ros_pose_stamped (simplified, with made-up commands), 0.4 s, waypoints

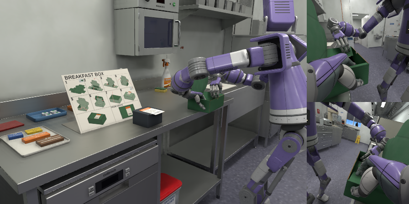R 392 -110 969, -34 12 -93, -2 99 14, 39, tips 16 20 124, 20 70 124, 4 79 124, -12 81 121. L 381 96 932, -56 -17 -81, 0 98 -20, 4, tips 17 -35 124, 22 -55 125, 4 -53 124, -12 -50 122. Base. Camera -330 1393 1344, 64 -73 -26, -75 -66 1
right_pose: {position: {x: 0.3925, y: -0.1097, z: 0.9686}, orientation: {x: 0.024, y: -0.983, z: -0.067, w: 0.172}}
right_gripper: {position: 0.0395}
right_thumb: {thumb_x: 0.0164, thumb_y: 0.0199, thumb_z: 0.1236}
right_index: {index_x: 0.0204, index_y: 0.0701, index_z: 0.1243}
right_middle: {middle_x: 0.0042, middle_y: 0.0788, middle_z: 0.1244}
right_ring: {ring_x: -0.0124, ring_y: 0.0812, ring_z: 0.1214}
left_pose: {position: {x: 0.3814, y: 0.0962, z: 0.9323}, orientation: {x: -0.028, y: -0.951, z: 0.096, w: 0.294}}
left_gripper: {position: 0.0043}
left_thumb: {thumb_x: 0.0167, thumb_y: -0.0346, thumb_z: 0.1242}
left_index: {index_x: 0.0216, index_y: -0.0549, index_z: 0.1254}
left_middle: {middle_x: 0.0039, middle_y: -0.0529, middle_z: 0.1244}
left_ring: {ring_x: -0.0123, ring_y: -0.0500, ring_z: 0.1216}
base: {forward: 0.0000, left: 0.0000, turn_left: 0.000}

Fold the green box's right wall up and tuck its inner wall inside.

right_pose: {position: {x: 0.3954, y: -0.1123, z: 0.9513}, orientation: {x: 0.008, y: -0.984, z: -0.016, w: 0.180}}
right_gripper: {position: 0.0000}
right_thumb: {thumb_x: 0.0168, thumb_y: 0.0514, thumb_z: 0.1150}
right_index: {index_x: 0.0199, index_y: 0.0542, index_z: 0.1206}
right_middle: {middle_x: 0.0043, middle_y: 0.0650, middle_z: 0.1221}
right_ring: {ring_x: -0.0124, ring_y: 0.0738, ring_z: 0.1214}
left_pose: {position: {x: 0.3800, y: 0.0978, z: 0.9257}, orientation: {x: -0.026, y: -0.947, z: 0.094, w: 0.305}}
left_gripper: {position: 0.0000}
left_thumb: {thumb_x: 0.0167, thumb_y: -0.0512, thumb_z: 0.1185}
left_index: {index_x: 0.0205, index_y: -0.0445, index_z: 0.1211}
left_middle: {middle_x: 0.0041, middle_y: -0.0508, middle_z: 0.1238}
left_ring: {ring_x: -0.0117, ring_y: -0.0476, ring_z: 0.1203}
base: {forward: -0.0001, left: 0.0001, turn_left: 0.000}
